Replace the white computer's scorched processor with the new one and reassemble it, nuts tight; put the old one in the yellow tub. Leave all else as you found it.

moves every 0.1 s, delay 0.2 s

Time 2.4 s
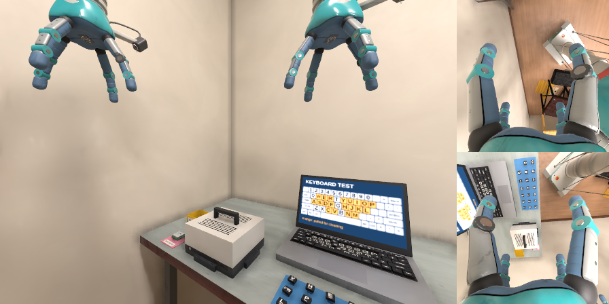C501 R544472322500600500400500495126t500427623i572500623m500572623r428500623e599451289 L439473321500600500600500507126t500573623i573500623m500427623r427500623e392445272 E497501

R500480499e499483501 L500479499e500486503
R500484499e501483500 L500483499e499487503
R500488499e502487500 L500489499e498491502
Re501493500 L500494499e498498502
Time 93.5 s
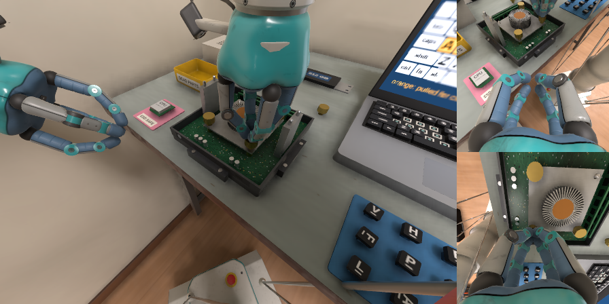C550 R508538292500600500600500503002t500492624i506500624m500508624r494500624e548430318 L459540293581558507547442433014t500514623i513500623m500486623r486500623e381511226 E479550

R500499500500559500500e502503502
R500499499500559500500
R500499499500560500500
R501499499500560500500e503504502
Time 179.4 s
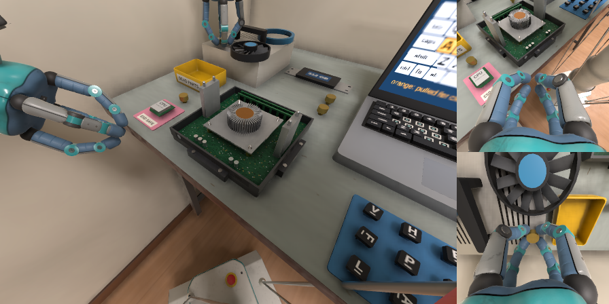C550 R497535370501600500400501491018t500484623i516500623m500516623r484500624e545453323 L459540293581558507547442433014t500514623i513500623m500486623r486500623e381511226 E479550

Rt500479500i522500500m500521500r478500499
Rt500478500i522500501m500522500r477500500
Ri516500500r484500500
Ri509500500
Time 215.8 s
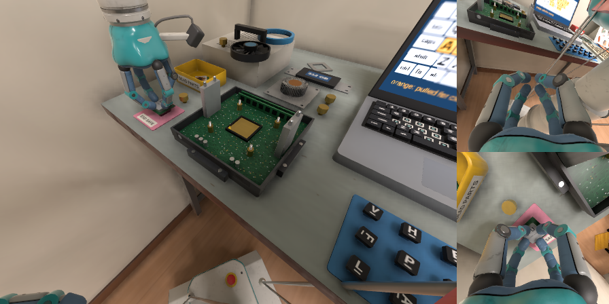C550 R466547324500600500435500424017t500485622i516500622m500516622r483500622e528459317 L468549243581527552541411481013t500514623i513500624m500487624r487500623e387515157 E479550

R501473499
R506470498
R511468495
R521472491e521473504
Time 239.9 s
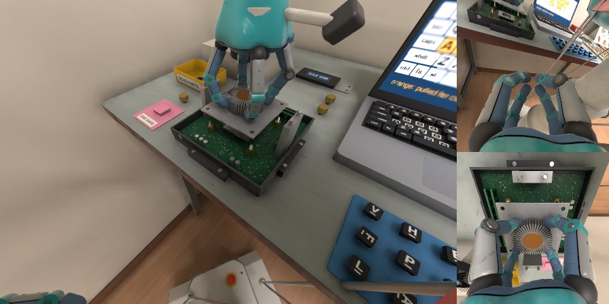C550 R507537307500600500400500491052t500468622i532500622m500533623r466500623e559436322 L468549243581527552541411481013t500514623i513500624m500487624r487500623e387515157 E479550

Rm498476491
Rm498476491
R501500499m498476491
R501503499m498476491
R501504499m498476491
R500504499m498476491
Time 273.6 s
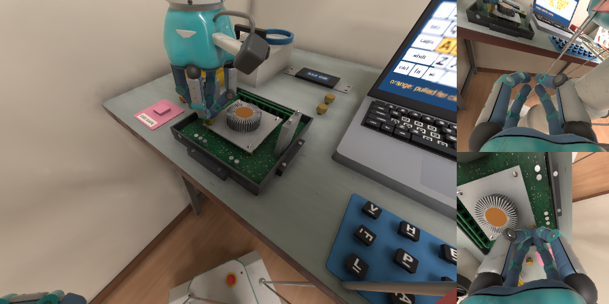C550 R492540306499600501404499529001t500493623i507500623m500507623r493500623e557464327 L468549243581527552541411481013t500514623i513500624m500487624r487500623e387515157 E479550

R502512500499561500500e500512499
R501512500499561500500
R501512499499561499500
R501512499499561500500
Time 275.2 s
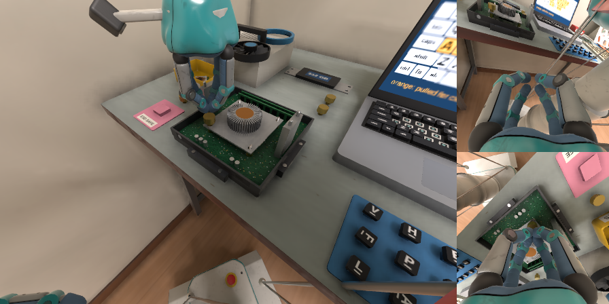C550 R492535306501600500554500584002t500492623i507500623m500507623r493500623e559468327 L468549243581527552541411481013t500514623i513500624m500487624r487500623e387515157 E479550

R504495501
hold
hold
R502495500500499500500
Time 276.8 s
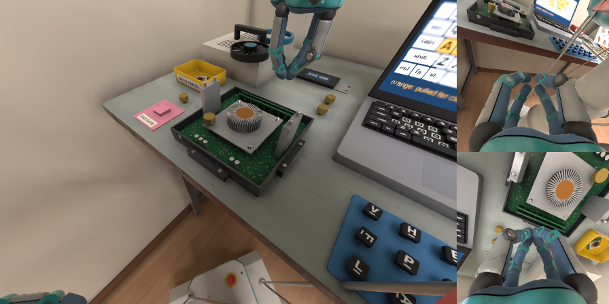C550 R526530319500600500443500582002t500492623i507500623m500507623r493500623e595460322 L468549243581527552541411481013t500514623i513500624m500487624r487500623e387515157 E479550

R540509516501456500500
R537508515501462500500i495500497
R532507513500470500500
R526506510500478500500
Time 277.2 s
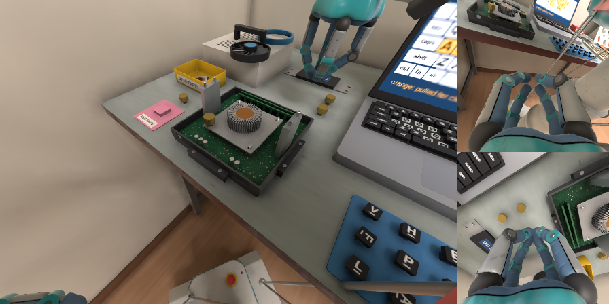C550 R545535327499600500402499522002t500492623i507500623m500507623r493500623e613458312 L468549243581527552541411481013t500514623i513500624m500487624r487500623e387515157 E479550

R521504508500485499500m500495497
R512502505500492499500
R504500502
hold
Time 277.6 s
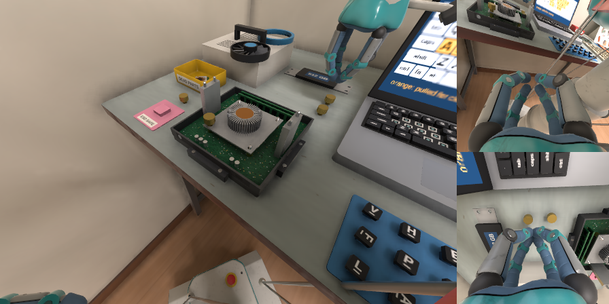C550 R555538331500600500400500494001t500492623i507500623m500507623r493500623e617457308 L468549243581527552541411481013t500514623i513500624m500487624r487500623e387515157 E479550

hold
R500504499
R500510499t500501499i498500498m500498498r503500498
R501515500t500494499i506500499m500505499r495500499
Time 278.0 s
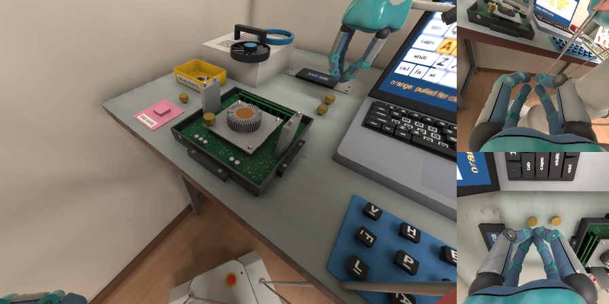C550 R556538331500600500400500491002t500492623i507500623m500508623r493500623e618457308 L468549243581527552541411481013t500514623i513500624m500487624r487500623e387515157 E479550

R501518500501500501500t500489500i513500500m500512500r488500500
R500518499t500488500i514500500m500513500r487500500
R500516499500500500500i510500501m500510501r490500501
R500512500
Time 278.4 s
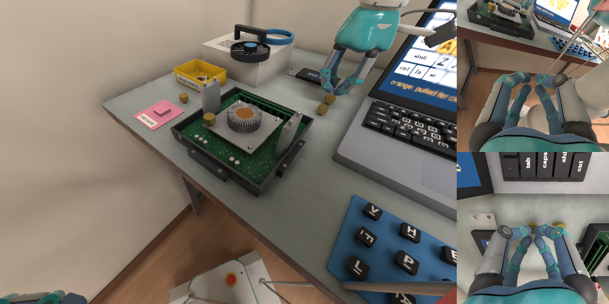C550 R556546331500600500400500491015t500485623i514500622m500514622r487500622e617460309 L468549243581527552541411481013t500514623i513500624m500487624r487500623e387515157 E479550

R500508500
hold
R500500499
hold
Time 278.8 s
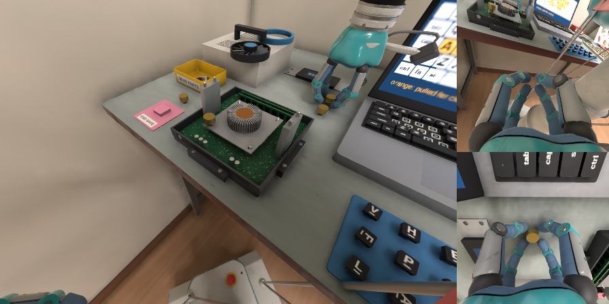C550 R556551331500600500400500491028t500479623i521500623m500521623r480500623e616463310 L468549243581527552541411481013t500514623i513500624m500487624r487500623e387515157 E479550

hold
Rt500504500i495500500m500495500r505500500
hold
Rt500504500i495500500m500495500r505500500
Rt500504501i495500500m500495500r506500500
Rt500504500i495500500m500495500r505500500
Rt500505500i494500500m500495500r506500500
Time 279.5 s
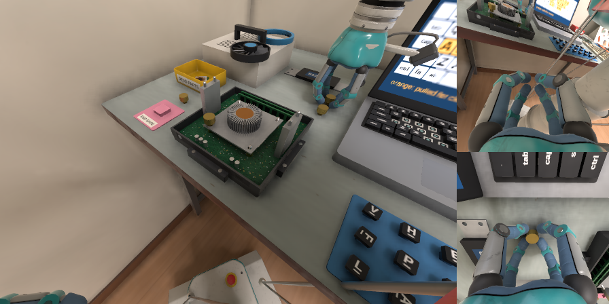C550 R556551331500600500400500491020t500483623i516500623m500517623r484500623e616464310 L468549243581527552541411481013t500514623i513500624m500487624r487500623e387515157 E479550

Rt500501499i498500499m500498499r502500499
Rt500505497i492500495m500493496r509500495
Rt500509495i486500492m500487493r515500492
Rt500512494i482500490m500483491r518500490
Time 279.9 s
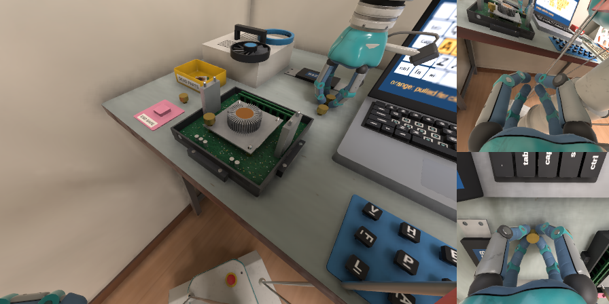C550 R556551331500600500400500491016t500485624i515500624m500514624r486500624e616464310 L468549243581527552541411481013t500514623i513500624m500487624r487500623e387515157 E479550

R500496500500499500500m500484491
R500490500500498500500
R497484498500492500500r517500490
R493481494500482500500
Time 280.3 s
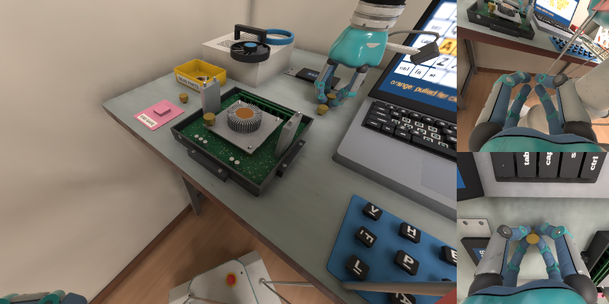C550 R556550331500600500400500490013t500486623i514500623m500513623r487500623e616463310 L468549243581527552541411481013t500514623i513500624m500487624r487500623e387515157 E479550

R487481491501472500500
R482483488500464500500e490491507
R480487486500460500500
R480490486500459500500
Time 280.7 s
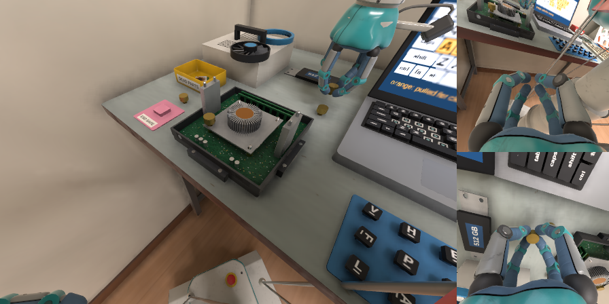C550 R552543328500600500409500459013t500486623i514500623m500513623r487500623e616460310 L468549243581527552541411481013t500514623i513500624m500487624r487500623e387515157 E479550

R481492486500458500500
R481493487501458500500
R481494487501459500500
R482494488500459500500
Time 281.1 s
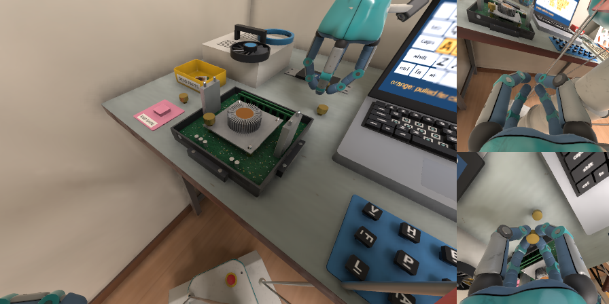C550 R543539322500600500451500413013t500486623i514500623m500513623r487500623e610459314 L468549243581527552541411481013t500514623i513500624m500487624r487500623e387515157 E479550

R482494487500459500500
R481494487500459500500e480496510
R480494486500459500500e478496510
R478494485500459500500
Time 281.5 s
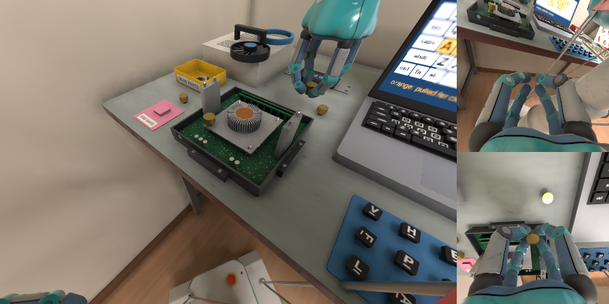C550 R534537317500600500511500401013t500486623i514500623m500513623r487500623e603459318 L468549243581527552541411481013t500514623i513500624m500487624r487500623e387515157 E479550

R479497485500462500500
R480499486500469501500
R485503489500478501500
R492506494500487500500
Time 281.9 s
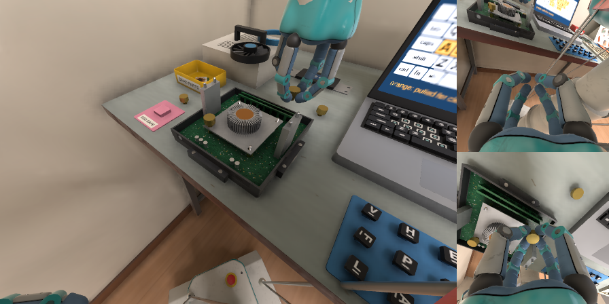C550 R525536311500600499564499423013t500486623i514500623m500513623r487500623e593459322 L468549243581527552541411481013t500514623i513500624m500487624r487500623e387515157 E479550

R497506498500494500500
R499503499
hold
hold
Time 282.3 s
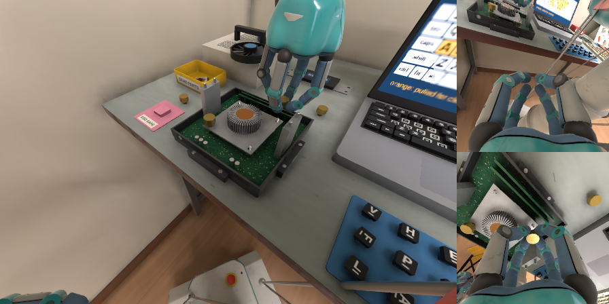C550 R522538309500600499577499436013t500486623i514500623m500513623r487500623e588461324 L468549243581527552541411481013t500514623i513500624m500487624r487500623e387515157 E479550

hold
Re494487500
Re490472501
Re487469500
Re484469499
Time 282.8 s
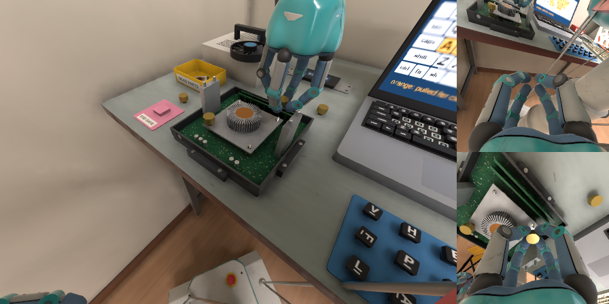C550 R521538309500600499577500436013t500486623i514500623m500513623r487500623e587458324 L468549243581527552541411481013t500514623i513500624m500487624r487500623e387515157 E479550

Re483470498
R501499500e480470496
Re480471495
R501498499500500499500e478473494
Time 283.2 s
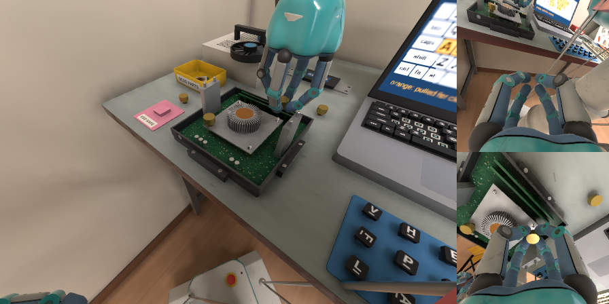C550 R521538309500600499577500436013t500486623i514500623m500513623r487500623e580445324 L468549243581527552541411481013t500514623i513500624m500487624r487500623e387515157 E479550

Re474472492
R500499500e474474491
Re486486495
hold
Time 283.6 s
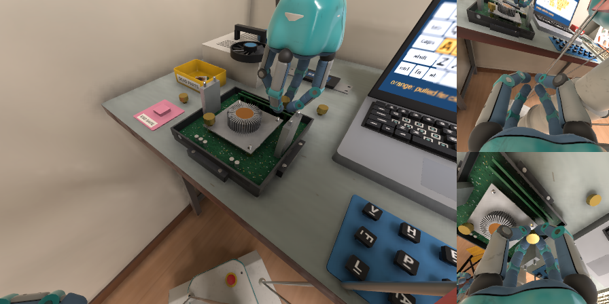C550 R522538308500600499577499436013t500486623i514500623m500513623r487500623e570433321 L468549243581527552541411481013t500514623i513500624m500487624r487500623e387515157 E479550

hold
hold
hold
R501501499
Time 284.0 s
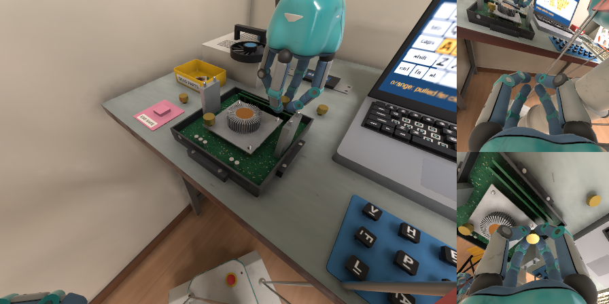C550 R521538309500600499577499436013t500486623i514500623m500513623r487500623e567429320 L468549243581527552541411481013t500514623i513500624m500487624r487500623e387515157 E479550

R501504499e503509504
R500505499e505512505
R500505500e504511504
R500505499e501509503
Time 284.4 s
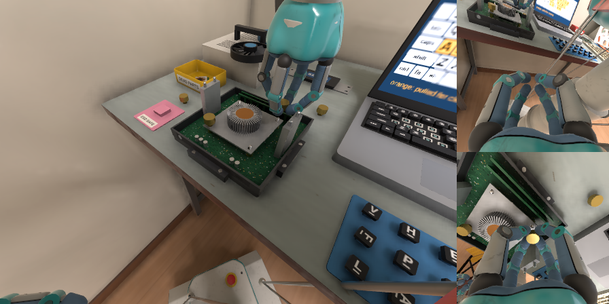C550 R522540308500600499577499436013t500486623i514500623m500513623r487500623e567431321 L468549243581527552541411481013t500514623i513500624m500487624r487500623e387515157 E479550

R500506499e498507503
R500506500
R500505500
hold
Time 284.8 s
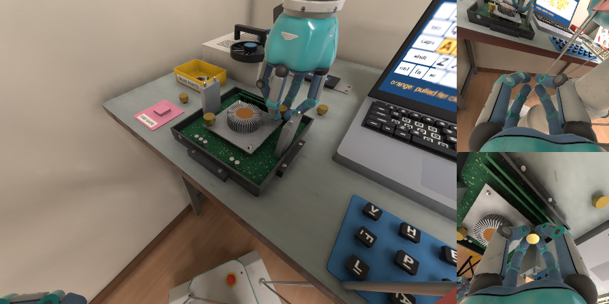C550 R522542308500600499577499436013t500486623i514500623m500513623r487500623e568435322 L468549243581527552541411481013t500514623i513500624m500487624r487500623e387515157 E479550

R500500500
hold
Ri483499491r517499490
Rt500508496i487499493m500488494r513499493
R500499500t500503499i495500498m500496498r505500498
R500498500t500499500i501500500m500501500r499500500
Rt500498500i502500500m500502500r498500500
Rt500497500i503500500m500503500r497500500
Rt500496500i504500500m500504500r496500500
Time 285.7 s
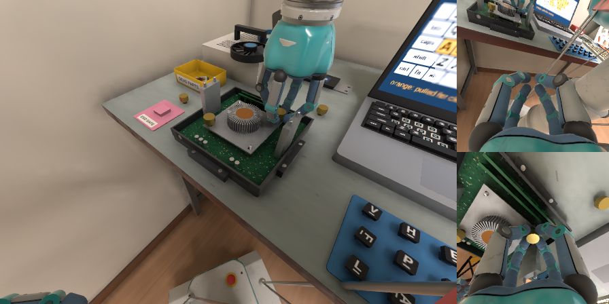C550 R522543308500600499577499436016t500485623i515500624m500514623r486500624e567436322 L468549243581527552541411481013t500514623i513500624m500487624r487500623e387515157 E479550

Rt500497500
R501495500m500503500r497500500
R501490499
R500485499
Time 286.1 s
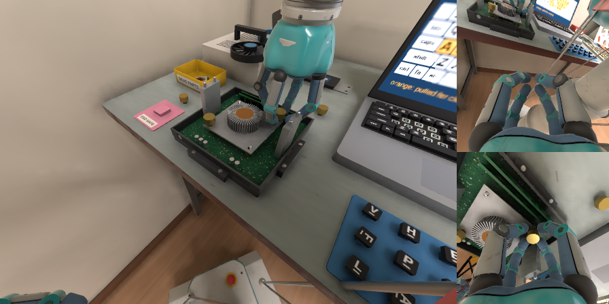C550 R522543308500600499577499436023t500481623i519500623m500518623r482500624e567436322 L468549243581527552541411481013t500514623i513500624m500487624r487500623e387515157 E479550

R500482499
R500483500
R500487500
R500493500
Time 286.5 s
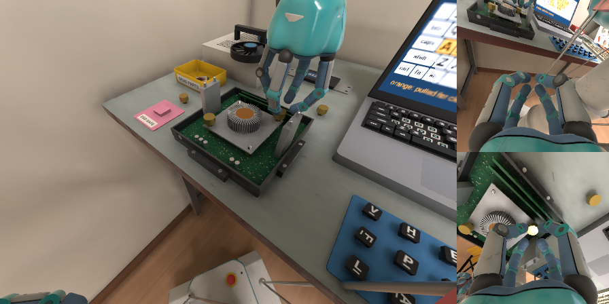C550 R522537308500600499577499436025t500481623i519500624m500519623r481500624e570432321 L468549243581527552541411481013t500514623i513500624m500487624r487500623e387515157 E479550

R500497499
Rt500499500
hold
R501499500500497500500t500504500i495500500m500496500r505500500
R501500500500481500500t500505500i494500500m500495500r506500500
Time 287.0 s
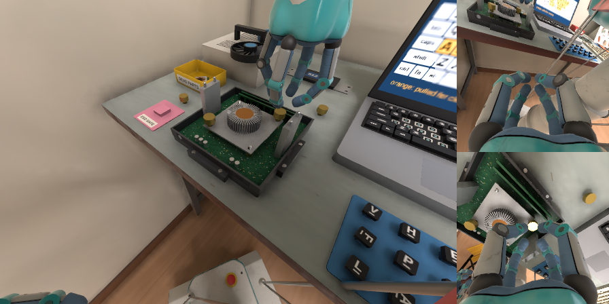C550 R521535308500600499577499436025t500480623i519500624m500519623r481500624e571430320 L468549243581527552541411481013t500514623i513500624m500487624r487500623e387515157 E479550

R500501500500463500500t500505500i494500500m500495500r506500500e497500500
R500501500500455500500t500505500i494500499m500495500r506500499
R500501500500456500500t500505500i494500499m500495500r506500499
R500502500500473500500t500505500i494500500m500495500r506500500
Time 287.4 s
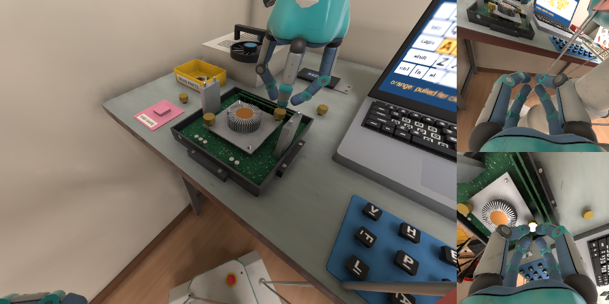C550 R522535308500600499595499468016t500485623i514500624m500515623r486500624e571430320 L468549243581527552541411481013t500514623i513500624m500487624r487500623e387515157 E479550

R500502500500491500500t500505500i495500500m500494500r505500500
R500502499t500505500i495500500m500494500r505500500
R500502499t500505500i494500500m500494500r506500500
R500502500t500506499m500494499r505500499
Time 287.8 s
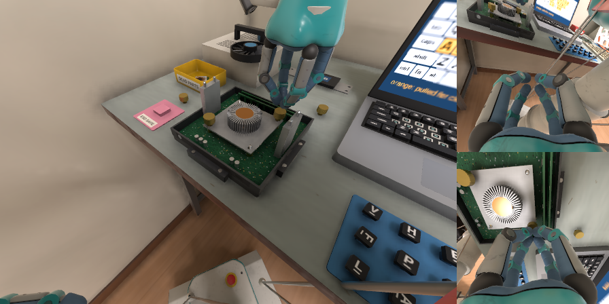C550 R522536309501600499600499501005t500491623i508500624m500510624r492500624e570431320 L468549243581527552541411481013t500514623i513500624m500487624r487500623e387515157 E479550

R500501500t500505497i493500496m500492496r508500496
R500501499t500507497i491500495m500490495r510500495
R501501499i491500495
R501501500
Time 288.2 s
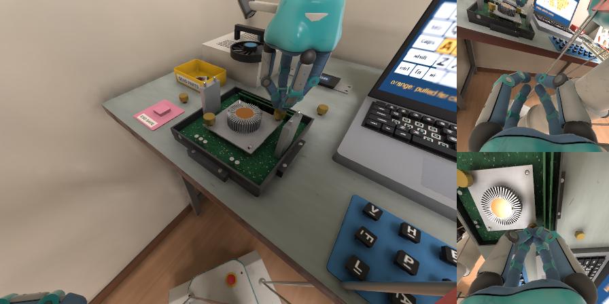C550 R521537309501600500600499500001t500493624i507500625m500508625r493500625e570432321 L468549243581527552541411481013t500514623i513500624m500487624r487500623e387515157 E479550

R500502500
R500506499
R500509499500504500500
R501509500500524500500e497507503
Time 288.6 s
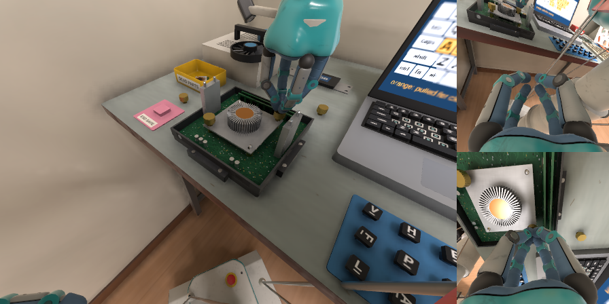C550 R521539309501600499600499501001t500493625i507500624m500507625r494500625e570433321 L468549243581527552541411481013t500514623i513500624m500487624r487500623e387515157 E479550

R501509500500547500500e498508503
R500509500499558500500e499508503
R500509500499560500500
R500509500499560500500
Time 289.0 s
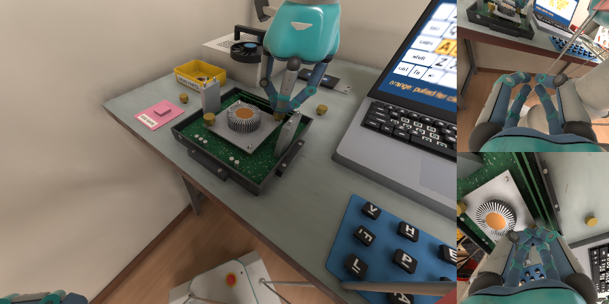C550 R521539309500600500590500456001t500493625i507500624m500507624r494500624e569434322 L468549243581527552541411481013t500514623i513500624m500487624r487500623e387515157 E479550

R500509500500560500500
R500509500500560500500e501510504
R500509500499560500500e499510503
R500509500499560500500e501511504
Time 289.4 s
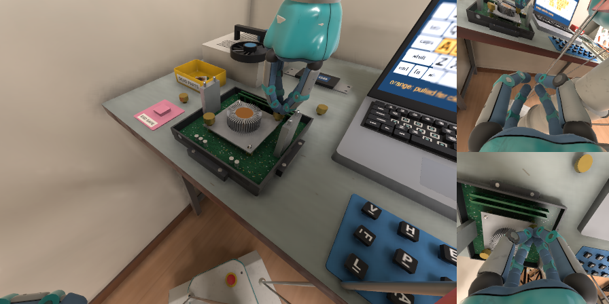C550 R521539309500600500521500402001t500493625i507500624m500507624r494500624e571435322 L468549243581527552541411481013t500514623i513500624m500487624r487500623e387515157 E479550

R500509500499560500500e502512504
R500509500499560500500e502511504
R500509500499561500500e502511504
R500508500500561500500e501512504
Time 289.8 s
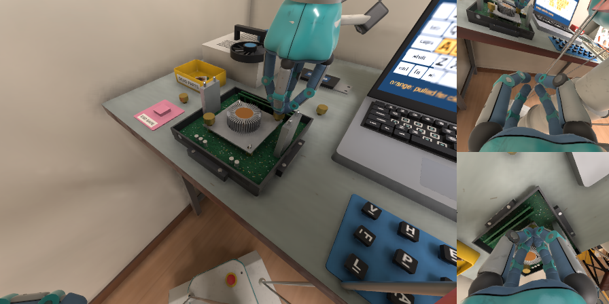C550 R521539309500600500437500422001t500493625i507500624m500507624r494500624e573437323 L468549243581527552541411481013t500514623i513500624m500487624r487500623e387515157 E479550

R500508500500560500500e503512504
R500508500499560501500e502512503
R500508500499560501500e502511503
R500508500499560500500e501512503
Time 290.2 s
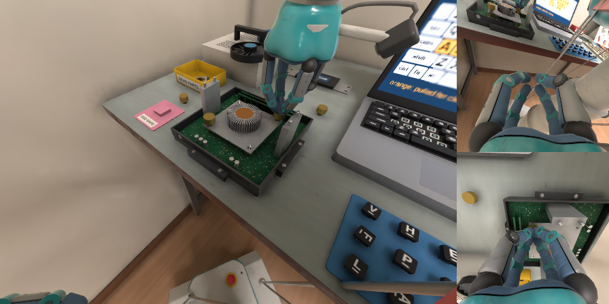C550 R522539309500600501400500500001t500493625i507500624m500507624r494500624e575439323 L468549243581527552541411481013t500514623i513500624m500487624r487500623e387515157 E479550

R500508500499561500500e501512503
R500508500499560501500e503512503
R500508500500560501500e502512503
R500508500499560500500e501512503
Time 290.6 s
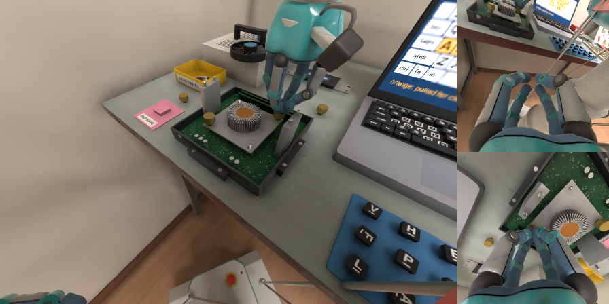C550 R522539309500600501438499579001t500493625i507500624m500507624r494500624e576441324 L468549243581527552541411481013t500514623i513500624m500487624r487500623e387515157 E479550

R500508500499560500500e501512503
R500508500499561500500e502513503
R500508500500557500500e503512503
R500508500500536500500e499510502
